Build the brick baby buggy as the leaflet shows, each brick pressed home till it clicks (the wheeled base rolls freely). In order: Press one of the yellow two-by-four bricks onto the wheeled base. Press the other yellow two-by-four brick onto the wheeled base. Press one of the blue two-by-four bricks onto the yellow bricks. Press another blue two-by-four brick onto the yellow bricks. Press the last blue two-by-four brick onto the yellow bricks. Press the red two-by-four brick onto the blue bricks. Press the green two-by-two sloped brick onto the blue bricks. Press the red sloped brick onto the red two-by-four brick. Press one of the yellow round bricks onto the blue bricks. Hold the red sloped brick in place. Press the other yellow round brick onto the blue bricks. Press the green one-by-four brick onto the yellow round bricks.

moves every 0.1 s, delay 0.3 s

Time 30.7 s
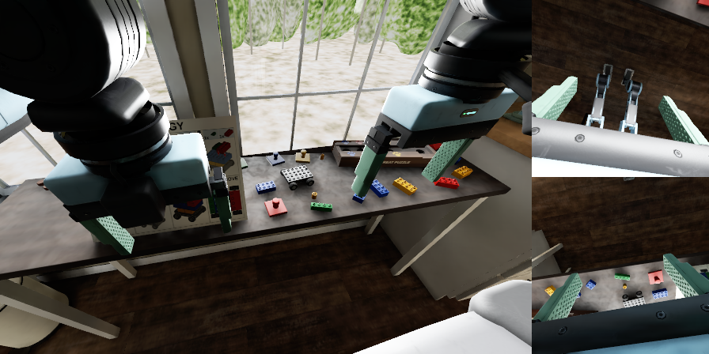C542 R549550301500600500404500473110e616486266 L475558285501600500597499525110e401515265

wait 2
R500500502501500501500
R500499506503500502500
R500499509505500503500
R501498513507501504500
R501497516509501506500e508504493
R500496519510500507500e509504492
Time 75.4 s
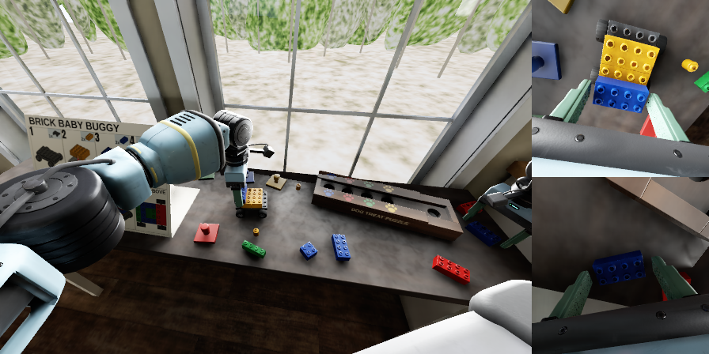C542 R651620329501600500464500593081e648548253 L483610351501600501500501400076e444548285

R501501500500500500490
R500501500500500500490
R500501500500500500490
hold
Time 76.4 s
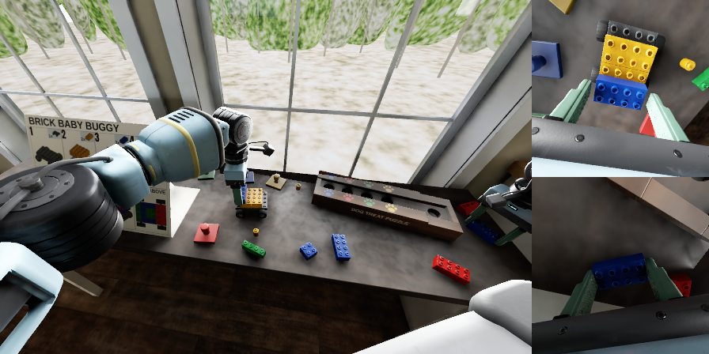C542 R651619329501600500463500593062e648548253 L483607351501600501500501400076e443547285

R452473508500503500500 L457487464
R442484510499504500500 L454492461
R437493510499505501500 L454496462
R435498511500505501500 L461500468
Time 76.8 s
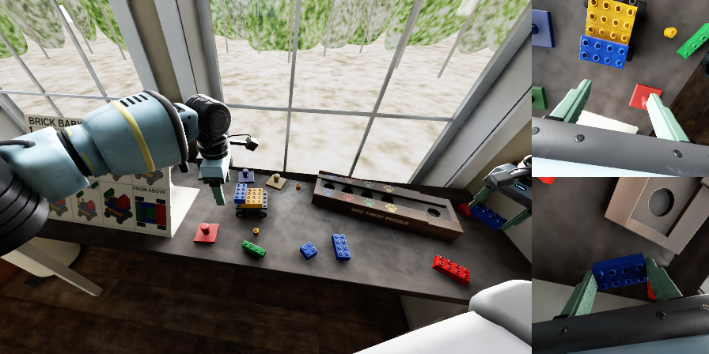C542 R641603331501600501465499594062e649547252 L471598341500600501500501400076e425540282

R436500510500505501500 L473506477e471500483
R437499511500505501500 L486508487e485498490
R437499511500504500500e483492537 Le495500497
R436499511500504500500 L499501500
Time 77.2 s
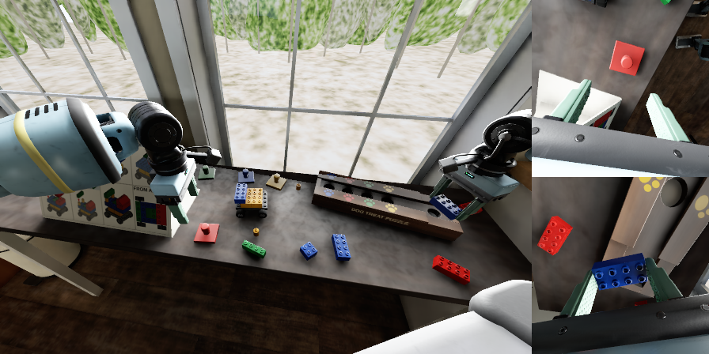C542 R614600334501600500472500596062e646546262 L454597327501600501500501400076e401538272

R436499510500505500500 L499501500
R437500509500505501500
R436499510501505501500e467493540
R436499511501505501500e462492540
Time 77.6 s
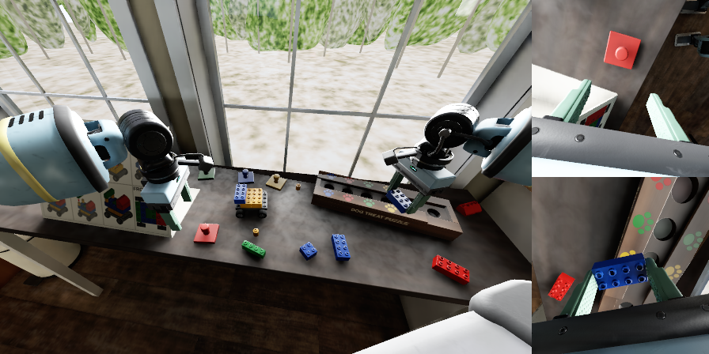C542 R586600338501600500479500598062e638543278 L451599325500600500500500400076e397538269

R436498511500505500500e457493539
R437499510500504500500e454496536
R436498510500504501500e452496532
R436500509500505501500
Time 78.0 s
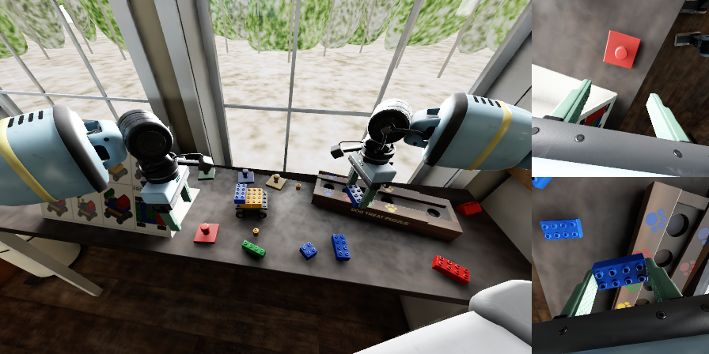C542 R558599342500600500486500599062e624541295 L451599324500600500500500400076e397538269

R436499510501505500500
R437499510501504500500
R437499510501504501500
R437500509500504501500
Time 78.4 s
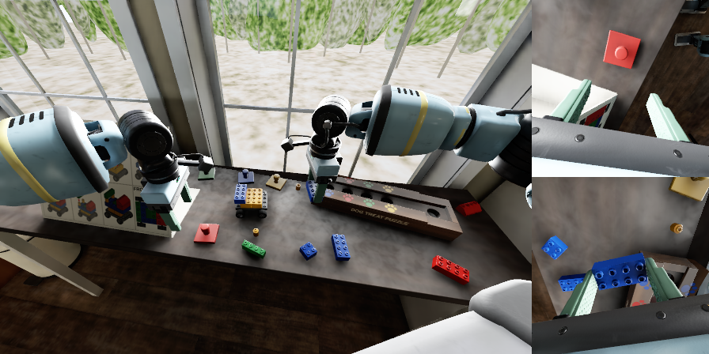C542 R530599345500600499493501600062e602539309 L451599325500600500500500400076e397538269

R439502509500503500500e439500507
R449505508501502500500
R466508506
R482508504
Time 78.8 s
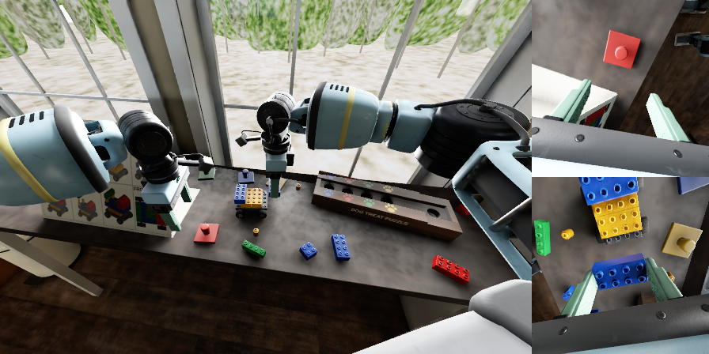C542 R502599349499600499499501600062e577540317 L451599325500600500500500400076e397538269

R494505502
hold
hold
L500500500
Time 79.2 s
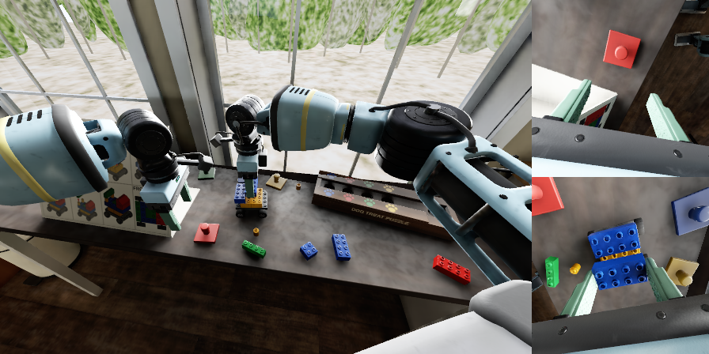C542 R489601350499600500500500600062e559541317 L451598324500600500500500400076e397538269

R500501500500499500500
R501503500500498500500
R501506500500498500500
R500508500
R500508500
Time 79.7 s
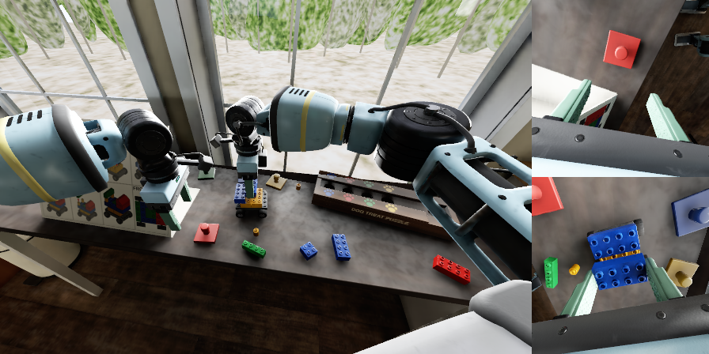C542 R489602350499600500499500600062e559542317 L451598324500600500500500400076e397538269

R499508500
R499507500
R499506500
R500505500
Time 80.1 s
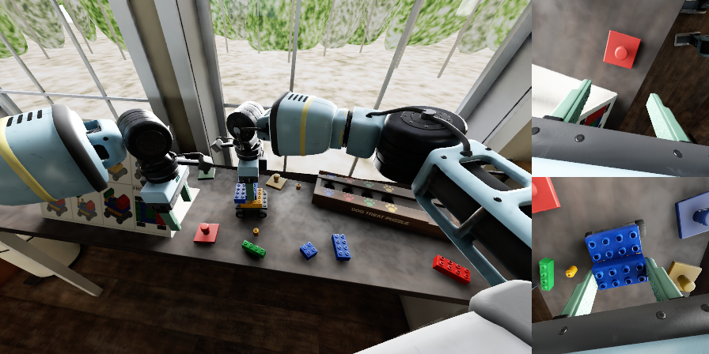C542 R489605350499600500498500600062e559543317 L451598324500600500500500400076e397538269

R500506500
R500510500
R500516500
R501519500
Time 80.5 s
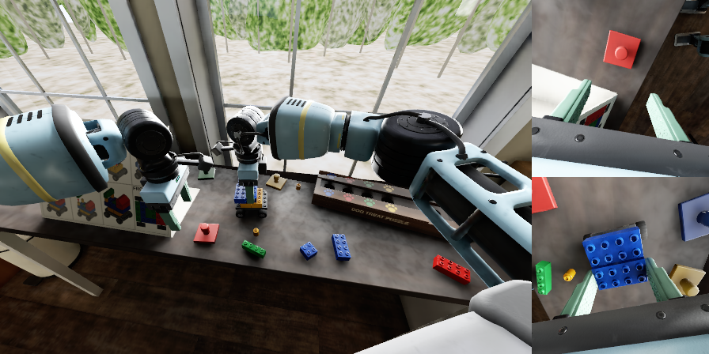C542 R489608350499600500498500600062e559545317 L451598324500600500500500400076e397538269

R502517500
hold
hold
hold
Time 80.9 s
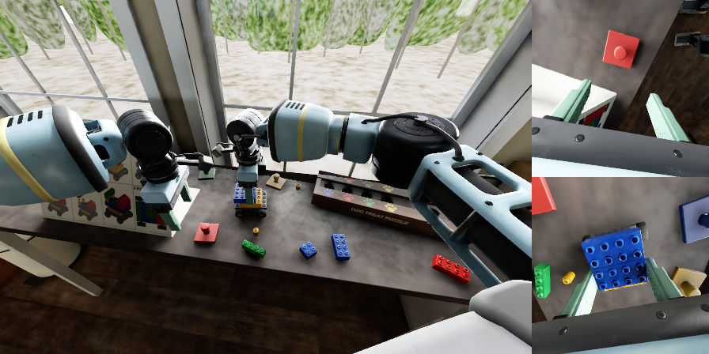C542 R488609351498600501498499600062e558546318 L451598325500600500500500400076e397538269

hold
R502508500
R502501500499500499513
R501500500
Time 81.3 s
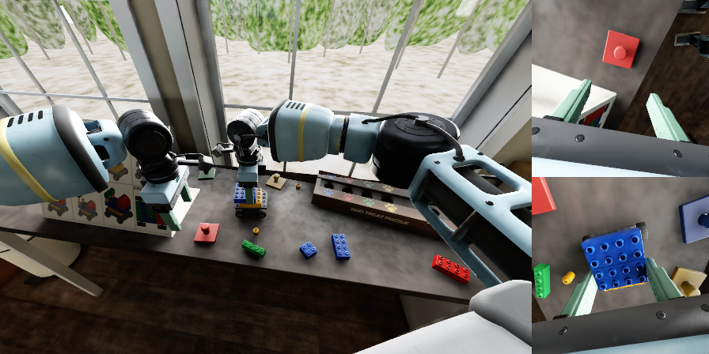C542 R488609351498600501498499600062e559546318 L451598325500600500500500400076e397538269

R501500500
hold
R500497500
R501488500
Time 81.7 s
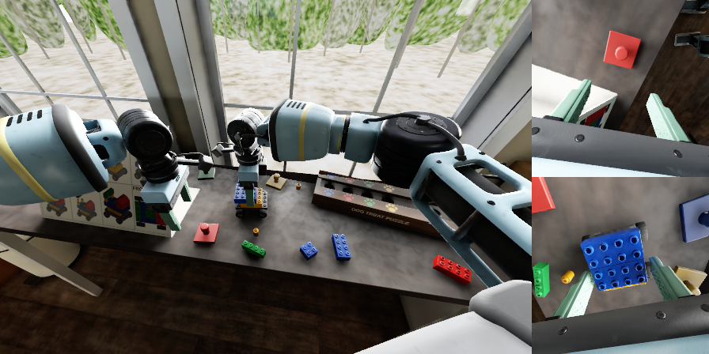C542 R489609350499600500498500600075e559545317 L451598324500600500500500400076e397538269

R504479497
R521480487
R540487476500501500507
R552496470 L501500500500500501500
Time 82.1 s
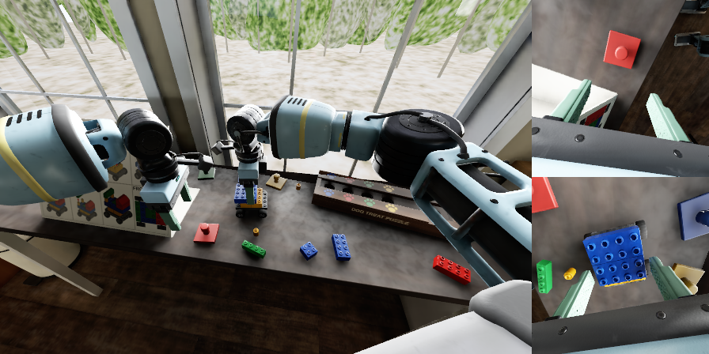C542 R489605350499600500498500600075e559544317 L451598324500600500500500400076e397538269

R555503468499501500500e560496491
R554507468499501499500e559497486
R554508467499502499500
R554509467
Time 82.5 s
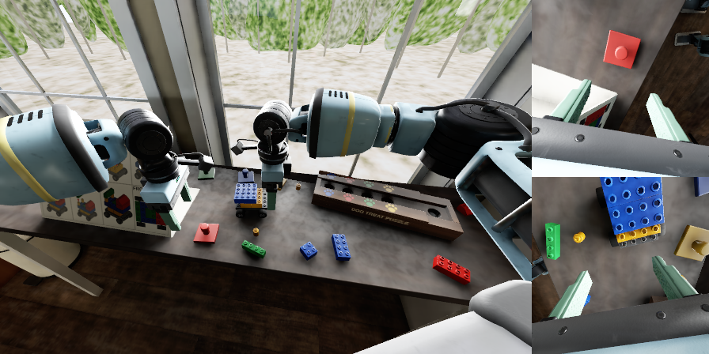C542 R507601340499600501499499600082e578540317 L451598324500600500500500400076e397538269

R555509467
R553510468499501499500
R549512470
R536514478
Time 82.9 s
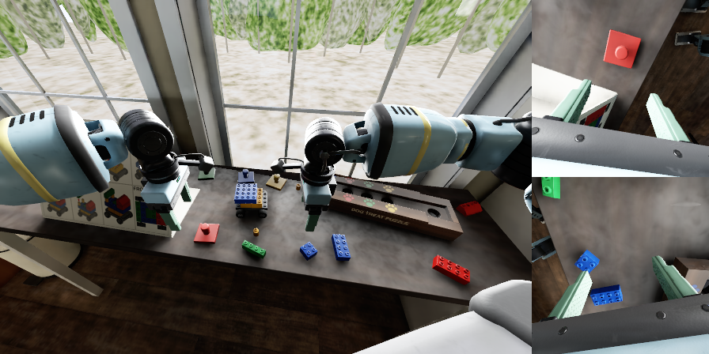C542 R530604327499600500501500600082e602541309 L451599324500600500500500400076e397538269

R523514486500501500500
R510508494
hold
hold
